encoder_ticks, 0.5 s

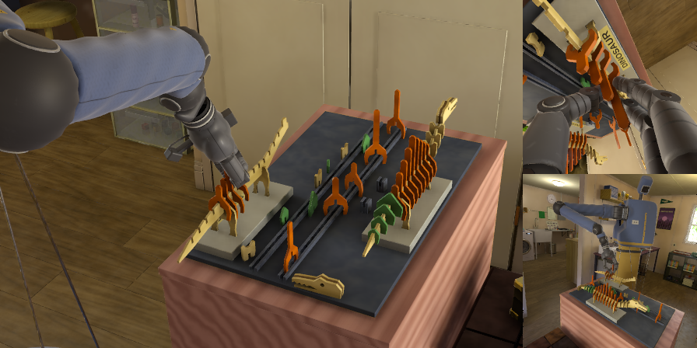R joints 88 77 -114 137 -40 -25 37, 548 -300 134, 37 32 -87, -18 95 27, 1, tips 0 -13 176, 15 13 179, -15 8 177. Torso joints 840. Base. Camera 284 -1552 927, 20 82 -53, 96 -27 -5
3047,2924,746,3601,1587,1769,2473,1,0,-13,176,15,13,179,-15,8,177,840,0,0,2048

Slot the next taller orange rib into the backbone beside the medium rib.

3031,2918,742,3592,1606,1760,2459,0,0,-6,173,15,3,174,-15,5,175,840,0,0,2048
